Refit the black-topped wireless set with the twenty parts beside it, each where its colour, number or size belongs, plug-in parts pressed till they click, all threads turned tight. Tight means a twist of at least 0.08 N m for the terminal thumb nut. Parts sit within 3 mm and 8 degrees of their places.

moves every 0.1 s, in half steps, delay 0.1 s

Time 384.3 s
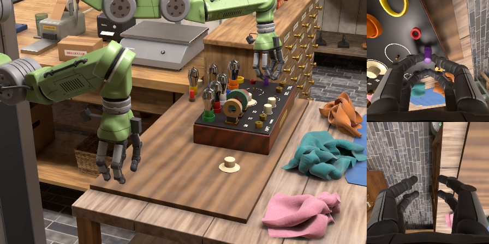C525 R467658535500600500537500593040t518472646i518528646m482528646r482472646e405619573 L575670711513598483578501562008t518512645i518487645m482496645r482505645e493605701

hold
Lt500480490i500530484m500527483r500473483
Lt500501500i500501500m500501500r500499500
Li500499500m500499500r500501500
Lt500501500m500499500r500501500
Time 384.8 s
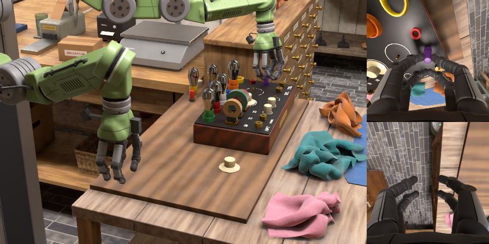C525 R467658535500600500537500593040t518472646i518528646m482528646r482472646e405619573 L575670711513598483578501562012t518513646i518486646m482495646r482506646e493605701

Lt500501499i500499499m500499499r500501499
Lt500502499i500499499m500499499r500501499
Lt500507500i500494500m500490500r500510500
Lt500507501m500488501r500511501
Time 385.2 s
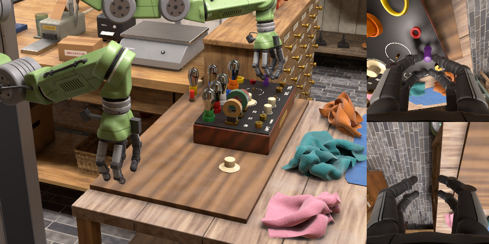C525 R467658535500600500537500593040t518472646i518528646m482528646r482472646e405619573 L575669711513598483578500562016t518515645i518483646m482493645r482508645e493605701

Lt500505501m500489501r500510501
Lt500500501i500500501r500506501
L494488500
L494472500i500501500m500498500
